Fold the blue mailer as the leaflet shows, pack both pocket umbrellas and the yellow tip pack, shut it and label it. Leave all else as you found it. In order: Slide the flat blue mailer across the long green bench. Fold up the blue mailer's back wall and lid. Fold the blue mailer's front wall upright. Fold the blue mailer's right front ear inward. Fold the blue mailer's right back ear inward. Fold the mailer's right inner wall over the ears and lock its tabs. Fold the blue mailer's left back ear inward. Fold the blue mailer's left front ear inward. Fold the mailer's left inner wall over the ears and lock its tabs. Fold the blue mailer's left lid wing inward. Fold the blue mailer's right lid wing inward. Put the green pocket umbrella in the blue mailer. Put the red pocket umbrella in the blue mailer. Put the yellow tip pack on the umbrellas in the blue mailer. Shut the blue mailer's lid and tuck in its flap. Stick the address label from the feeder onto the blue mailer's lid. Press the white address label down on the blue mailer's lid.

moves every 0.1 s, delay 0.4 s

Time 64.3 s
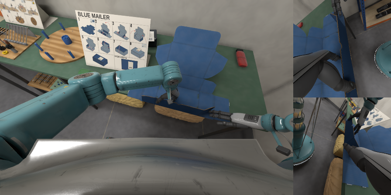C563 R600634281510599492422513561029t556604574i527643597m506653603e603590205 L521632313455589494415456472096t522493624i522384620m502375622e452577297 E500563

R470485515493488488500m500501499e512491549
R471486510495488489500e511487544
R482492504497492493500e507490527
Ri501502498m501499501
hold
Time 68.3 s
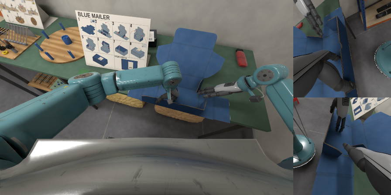C563 R587627310518591463432538562029t556604574i528644596m504652603e616583250 L521632313455589494415456471096t522493624i522384620m502375622e451577297 E500563

R513498487505501505500m500502498
R526496476510501509500e519489450
R532502477513497510500
R530512486513493509500m500499500
R530518494513492507500m500499501
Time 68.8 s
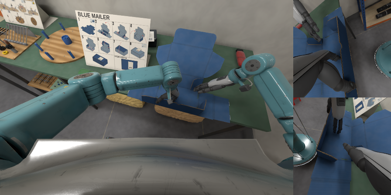C563 R585626313521589460433543561029t556604574i527643597m505653602e615584253 L521632313455589494415456472096t522493624i522384620m502375622e451577297 E500563

R531519493513493505500
R526516478510499504500
R518511460507505503500
R514508450505507502500
R514508448505508502500
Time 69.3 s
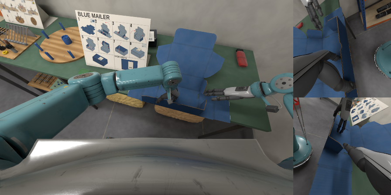C563 R599629305508598482424518562030t556604574i527643597m505653601e621580231 L521632313455589494415456472096t522493624i522384620m502375622e452577297 E500563

R515508449504508503500e467503450
R514508449504508503500e462505456
R513509450504508503500e463501461
R512508453504507502500e468497467
R508505470502505501500
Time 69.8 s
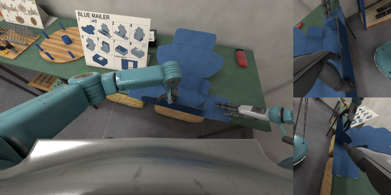C563 R609634286501600496427503568030t556604574i527643597m505654602e612582205 L521632313455589494415456472096t522493624i522384620m502375622e451577297 E500563

hold
R501501501
hold
hold
hold
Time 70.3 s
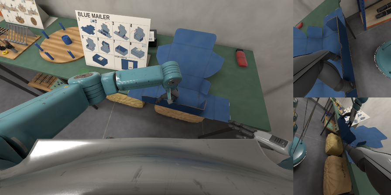C563 R615638262497600505437494577030t556604574i527643597m505654602e595582187 L521632313455589494415456471096t522493624i522384620m502375622e452577297 E500563

hold
R500501502
hold
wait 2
R499523497504500503500 L495511498497498507500
R497545493508500506500 L495511497497497507500e507496501
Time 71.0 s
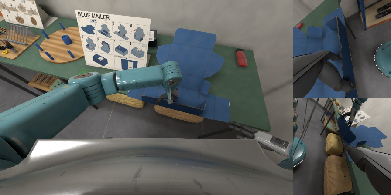C563 R616638262497600504437495578030t556604574i527643597m505654602e595582187 L521632313455589494415456472096t522493624i522384620m502375622e451577297 E500563

R494552495509500507500
R492545503507500506500 L495511499496499506500
R490526516504500503500
R489506525501500501500
R493486523
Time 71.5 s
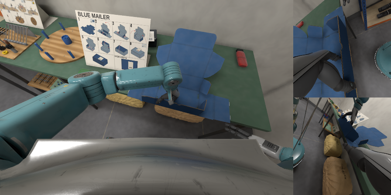C563 R614650260491599511438486577030t556604574i527643597m505654602e592586188 L521632312455589494416455469096t522493624i522384620m502374622e452576297 E500563

R498473517
R500466515
R500464517500499500500
R497464518498497499500m499501499
R494465518496495497500m499501499
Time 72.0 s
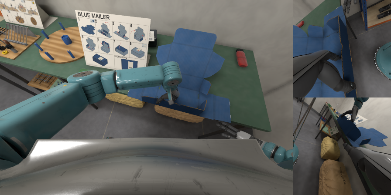C563 R610655269487598516438479576029t556604574i527643597m505653602e590592194 L521632312456589493416456469096t522493624i522384620m502374622e451576298 E500563

R491465519495493496500
R488467520495492496500i499501498
R484470520495492495500
R480472522495492495500i500502497
R477476523494491494500
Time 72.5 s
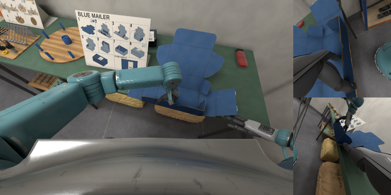C563 R608636277490599512433485573029t556604574i527641599m504654602e597588194 L521632312456589493416456469096t523494624i522384620m502374622e451576298 E500563

R477480523495491495500i500502498
R485489515497494497500i500502498m500501498
R494496507i500501500
Ri500500501
R502503499501501501500i500499501m501501499
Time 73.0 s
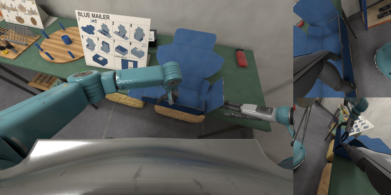C563 R598621287500600501422499563029t556604574i527643597m504653603e610582203 L521632312456589493416456469096t522493624i522384620m502374622e451576298 E500563

R514512489503505504500
R526523477505509507500
R529533471507511508500
R527536473507511507500
R527529473505509505500
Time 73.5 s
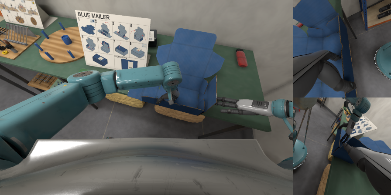C563 R598621288499600501422499562029t556604574i527643597m504653602e612582205 L521632312456589493416456469096t522493624i522384620m502375622e451576297 E500563

R529519470504507503500
R533508467502504502500m499500500
R534500468501502501500
R523497480500501500500
R509499493
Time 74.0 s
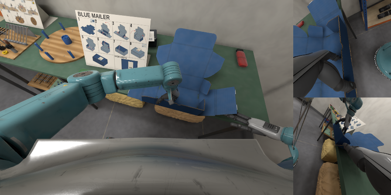C563 R611635275489599512434483573030t556604574i526643597m505654601e600586195 L521632312456589493416456469096t522493624i522384620m502374622e451576298 E500563

R501500500
hold
R500501501500500500500
R500501501
hold
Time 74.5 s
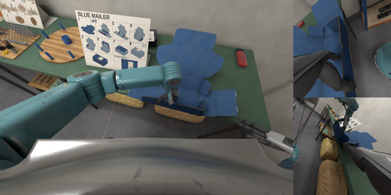C563 R622635264488598515436481575030t556604574i527643597m504654601e599583191 L521632312456589493416456469096t522493624i522384620m502374622e451576298 E500563

Rt503498501i500499502m500499501
Rt518481511i498491510m500493507
Rt521452530i496479519m500480516
Rt500424543i495470522m500466519
Rt457409541i496472518m500464516
Rt441427523i498481510m500475509
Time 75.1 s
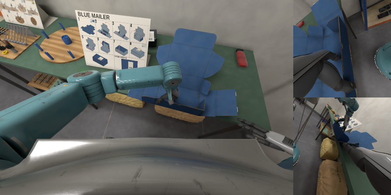C563 R621635264488598515436481575030t556603575i527644597m504653602e598583191 L521632312456589493416456469096t522493624i522384620m502374622e451576298 E500563

Rt457456505m500486503
Rt481479497
Rt491492497m500497500
R499501510497501503500t494507500i500495501m500493500
R496501527492504509500t495515501i500489501m500488500
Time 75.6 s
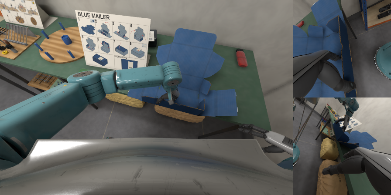C563 R621635264488598515436481575088t539508626i521609623m504613624e598583191 L521632312456589493416456469096t522493624i522384620m502374622e451576298 E500563

R495501541489506513500t498509501i500488501m500487500
R494501546488506514500t499506500i500490500m500489500
R493501545488506514500t500503500i500495500m500495500
R493502544488506514500t500504500i500498500m500499500
R494502544488506514500t501516500i500492500m500496500
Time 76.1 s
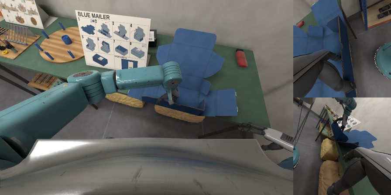C563 R620635271480598508441481578084t515499624i521597625m504598625e605584198 L521632312456589493416456469096t522493624i522384620m502374622e451576298 E500563

R494502545488506514500t500504500i500497500m500498500
R494502545488506514500t500498500i500501500m500499500
R494502544488506514500i500504500
R494503544488506514500
R493503544488506514500
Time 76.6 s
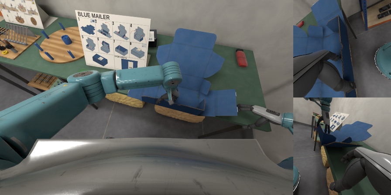C563 R616636291458590492452486587069t515506625i521589626m504591625e613586217 L521632312456589493416456469096t522493624i522384620m502374622e451576298 E500563

R493503542488506513500
R494503538490506511500
R494502535491506510500
R490502531493509510500
R485503527495513509500
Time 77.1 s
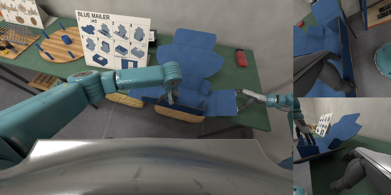C563 R611636313435572479464495593070t515505625i521590626m504590625e615586246 L521632312456589493416456469096t522493624i522384620m502374622e451576298 E500563

R481505521497517508500
R479503516498518506500
R477499512496516505500
R474493511493512504500
R472489511490505503500
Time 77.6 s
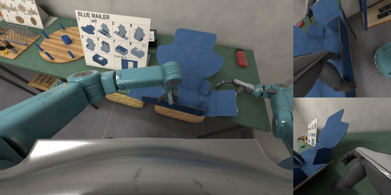C563 R605636330419555480478504598070t515505625i521590626m504590625e609583268 L521632312456589493416456469096t522493624i522384620m502374622e451576297 E500563

R473487509488500501500
R474491506490498500500
R476495502493498500500
R482498494
R489499487501500501500
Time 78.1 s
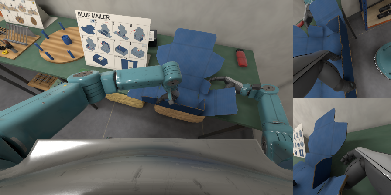C563 R592634337412547494500514599071t515504625i521590626m504590625e605594254 L521632312456589493416456469096t522493624i522384620m502374622e451576298 E500563

R493500483503500500500e502503476
R493500483503500500500t502499500e502502477
R493499483503500500500
R492500483503500501500i501498500
R491500487503500501500t503500500i501497500
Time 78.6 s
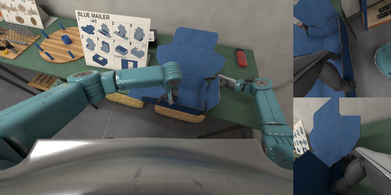C563 R581630335412546487498524597071t514504624i521590625m504590625e605595250 L521632312456589493416456469096t522493624i522384620m502375622e451576298 E500563

R490500491
R493500495i500497500
hold
R497501500m500498501
Ri500497501
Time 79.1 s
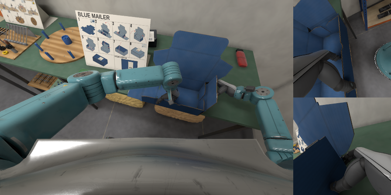C563 R578630327412546490498518598072t515504624i521591625m504590625e605596239 L521632312456589493416456469096t522493624i522384620m502375622e451576298 E500563

Rt503499500
R500500501500500500500i500496501m500497500
Ri500496500
hold
R499501500m500497500
R500500501
hold
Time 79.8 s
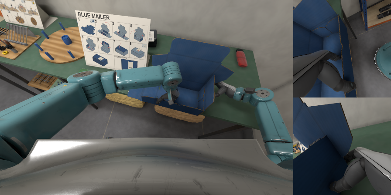C563 R577629326412546490498517599072t516503624i521590626m504591626e605597237 L521632312456589493416456469096t522493624i522384620m502375622e451576297 E500563

Rt501501500m500497499
hold
R500501500500501500500t501499500i500499500m501499499
R498501499501504501500
R497502498502509502500i499500500m501500500
R499502496503514502500i499500500
R501502495504517502500i500501500
R502501495505519503500t503500501m499500500
R501501494505519503500t504501501i501502500m499501500
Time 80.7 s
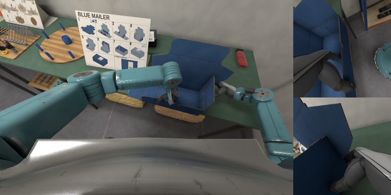C563 R577629325411546494502516599073t515502624i521590625m505590625e604597234 L521632312456589493416456469096t522493624i522384620m502375622e451576297 E500563

R497500489507515502500
R493499484510509500500t505500501i500501500
R490496481513504498500t505498500
R489495481515501497500t506495500
R489494486516500494500t506493500
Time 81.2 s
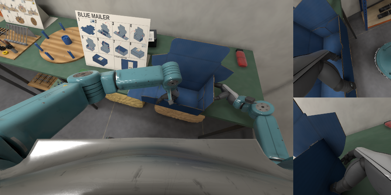C563 R580628324412541523529509595073t513503624i521591625m504591625e595601219 L521632313456589493416456469096t522493624i522384620m502376622e451576298 E500563

R490493491516499491500t507492500
R491492493516499490500t508491499
R492492494516499489500e485502493
R491493496516497488500t507495499e493500494
R491494497515496488500i501499500e494501498
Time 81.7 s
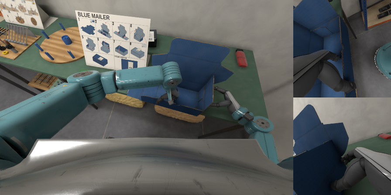C563 R577625316415539536533486593070t513507625i521592625m504591625e585603210 L521632312456589493416456469096t522494624i522384620m502377623e451576298 E500563

R491495499514495488500t506497500e492503502
R491495500514495487500e497501501
R491495500514495487500t505498500i502499500e503499500
R491496500513494487500t504500500
R490497501511493486500i502499501
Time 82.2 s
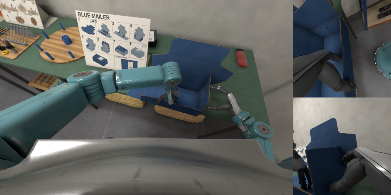C563 R575621312423546545521452585077t516500624i520592625m504591625e579604207 L521632312455589493416456469096t522494624i522384620m502378623e451576298 E500563

R491499503509492485500t503502501
R491500504507491485500t502503501i501498501
R491501504505490484500t500504501
R490501505503489483500t497507501i500498500m500499500
R491501505503489483500t496513501i499495500m500497500
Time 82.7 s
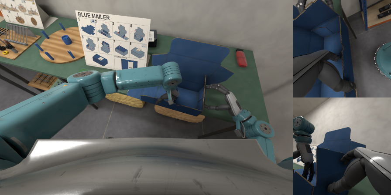C563 R573618312430552548501433574079t518498624i521592625m504591625e581603208 L521632313456589493416456469096t522494624i522384620m502378623e451576298 E500563

R491501505503490483500t497521500i499490500m500494500
R492501504504490483500t499521500i500490500
R492502505505491483500t500514500i500494500m500496500
R492503505506492483500t501505500i500501500m500501500
R493504505507492483500i500504500
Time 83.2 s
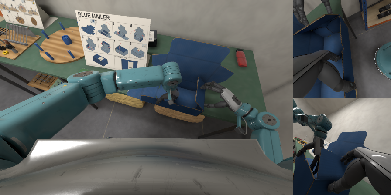C563 R569618312439568541468431566076t517500625i521591626m504591625e588602211 L521632313455589493416456469096t522494624i522384620m502377623e451576298 E500563

R493505505507492483500t500503500
R494505504507493483500t499503500i501503500
R494505504507493483500t499502500i501502500m500501500
R494506503507493483500t499501500i501502500
R494506504507493482500i500502500m500501500
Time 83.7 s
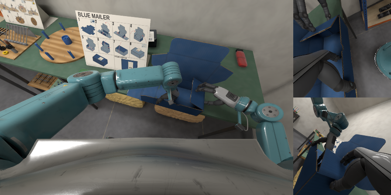C563 R567619313456581540439441553067t516504625i520585626m504587625e595600214 L521632313455589493416456469096t522493624i522384620m502377623e451576298 E500563

R495506503507492482500t499501500
R495505503507493484500
R497504503504495490500
R499502502502498496500i501501500
hold
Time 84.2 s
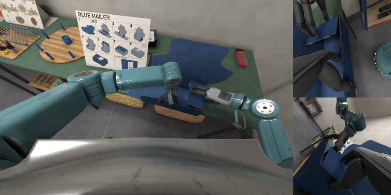C563 R564621314477586546418458538072t516502624i521590626m504588625e598598216 L521632313455589493416456469096t522493624i522384620m502377623e451576298 E500563

hold
R500504501507501496500t500506501i500498500
R500506500513503493500t500514501i500493500m500497500
R501508503508502493500t500515501i500492500
R503510508500500494500t500516500i500491500m500496500
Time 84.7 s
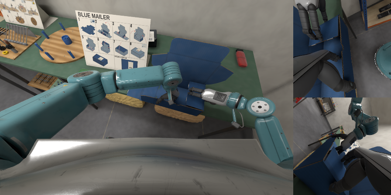C563 R563622314487585551410469529074t516500624i521591626m504588625e600597216 L521632313455589493416456469096t522493624i522384620m502377623e451576298 E500563

R504512512496499494500t501516500i500492500m500496500
R504511512495499493500t501517499i500492500m500495500 Lt498496500
R503511511495499493500t501518499i500492500m500494500
R504512511495499494500t500520498i500491499m500494499
R504512512495499494500t500521497i500490498m500493499
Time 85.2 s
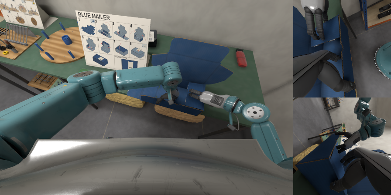C563 R564624315496581559408474528065t515505625i521585625m504585625e597598213 L521632313455589493416456469096t522493624i522384620m502377623e451576298 E500563

R504512512496499494500t500522497i500490498m500493499
R504512511496500495500t500522496i500489498m500493499
R504511509497500496500t501523496i500490499m500494499
R504511509497500497500t501523496i500491499m500495500
R504511508497500498500t502523496i500490499m500495500
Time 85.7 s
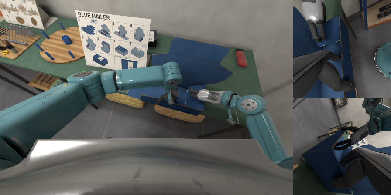C563 R567629319505585552405488529048t516514624i521576625m504577624e600598221 L521632313455589493416456468096t521492624i522384620m501377623e451576298 E500563

R504510508497499498500t502523495i500491498m500495500
R504509507t502523494i500491498m500494499
R504505506499500502500t502524493i499491498m500494499
R504503505500500504500t501523493i499491498m500495499
R505502505501500505500t501524492i499488496m500495499
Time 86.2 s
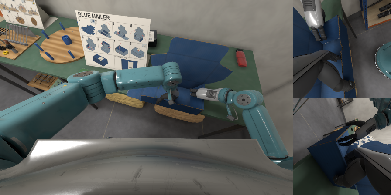C563 R570633322512587547404497529028t516524623i521566624m504568624e601598226 L521632313455589493416455468096t521492624i522384620m500377623e451576298 E500563

R505501505502500506500t502524492i500485495m500494498
R506500504502500506500t502525491i500484494m501492497
R506499503502500506500t502525491i499483494m501491497
R507498503502501506500t502526490i498481493m501489496
R507497503503501506500
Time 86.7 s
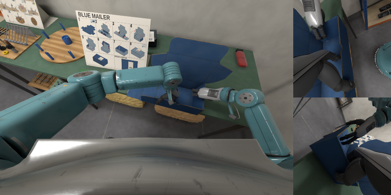C563 R572633322509588546404495528018t516530623i521564624m504563624e603598227 L521632313455589493416456468096t521491624i522384620m500377623e452576298 E500563

R507496503503501505500t502525490i499481493m500487495
R506495503502500505500t502525489i500482493m500488495
Rt501525489m500488495
R504496503501501501500t501526488i499483493m500486494
Rt501527487i498482492m500485493
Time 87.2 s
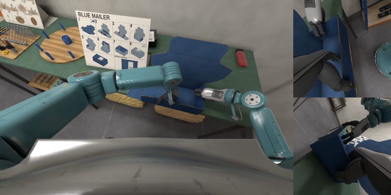C563 R574633322499587549406483528005t517538622i520557622m505559623e603597224 L521632313455589493416455468096t521491624i522384620m500377623e451576298 E500563

Rt501528486i498480491m500484492
Rt502529485
R503498502502501498500t501525488i497484493m500487494
R502499502506501493500t502519492i503488496m500489495
R500501501510502489500t501513496i504492498m501491496
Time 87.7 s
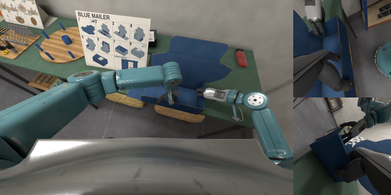C563 R574633322496587550406479528004t518539622i523557624m505559624e603597224 L521632313455589493416455468095t521491624i522384620m500376622e452576297 E500563

R499503500511502487500t500508497i502495498m501492496
R499505500511502486500t499506498i501497499m501493497
R499508500510502487500t498504499i500499500e484507486
R499510500508501489500t498503500e484506488
R500512501504501494500m500494497
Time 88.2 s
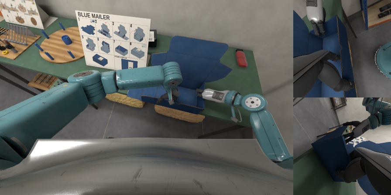C563 R574633322505582557405487528005t517538623i520557624m504559625e600598220 L521632313455589493416455468095t521490624i522384620m500375622e452576298 E500563

R501513501t501503499m500496498 Lt497497500
R501515500500500500500t502505499m500496499 Lt496495499
R502515500 Lt496494499
R502514500t502507498i500498499m500499501
hold
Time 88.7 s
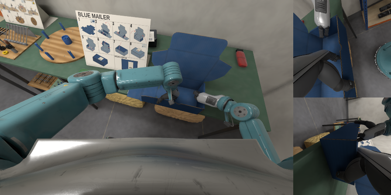C563 R574635323520571568404500529006t514536624i521557624m505557624e595600215 L521633313455589493416455468095t521490624i522384620m499375622e452576298 E500563

R502512500m500498500
hold
Rt503508498i500497499 L496510499m503502502
R502509500t504515495i500492498m500495498 L496501497t499499500i500499500m502501501e505494503
R502505500t505523491i499487495m500492497 L495490495t500499500i500501500m500501500e503486508
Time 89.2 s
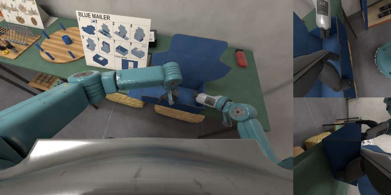C563 R574637323520571567404500529006t513536624i521556624m505557625e595600216 L521633313455589493416456468091t519486623i522384620m499374622e452576298 E500563

R502502500t505523491 L495473496t501501500i500502501m501502501e501479512
R501499500t505523490i499487494m500491496 L495457500t500502500i500505502m501506501e497472514
R501498501 L490453505500501498500t498505501i499509504m503512503e486474514
Rt504522491i500488495m500492497 L484458510501501493500t497509501i499511504m503517503
Rt503516494i500492497m501494497 L478476515501501488500t497510501i499511503m503516502
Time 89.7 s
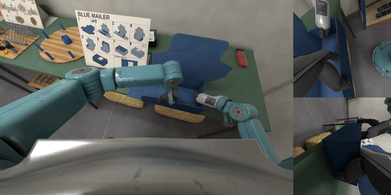C563 R574636322520572566404500529004t513537623i521556624m504557625e595600215 L519627311452587491418452470090t519485623i522385620m500375622e451571300 E500563

L476494518502502484500i500509502m502513501
L475505519503503483500t499503500i500507501m501509501
L474506520503503482500i500505500m500507500
L474506520503502481500i500505500m500506500
R500501499 L474507520503502481500i500504500m500505500
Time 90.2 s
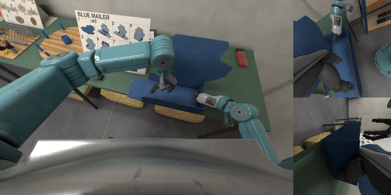C563 R574635322520571568404500529004t513537624i522556624m504557625e595600215 L512611316463593494412463470083t516495625i521399625m503394625e440564304 E500563

R501500494 L475508519504503482500i500504500m500505500
R504500489500501500500 L475508520504503482500i500504500m500505500
R505500485500502500500 L474508520503502481500m500505500
R505500485500502500500 L474508520503502481500
R503500490 L474508520504503481500
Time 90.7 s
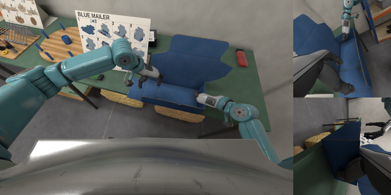C563 R574636322520571568404500529004t513537624i522556624m505557625e595600214 L500614326496600501404496474076t516496624i521407625m504404626e414571296 E500563

R502501496 L475507520504503482500
L483506514503501488500
L493503506501500495500
hold
hold
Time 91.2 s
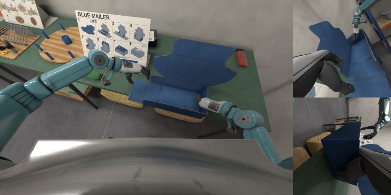C563 R576636316522571567405500531004t513537624i522556624m505557625e595597208 L488618337529595507407530479071t516496624i521410625m504410626e399576284 E500563

hold
hold
hold
R500499499
hold
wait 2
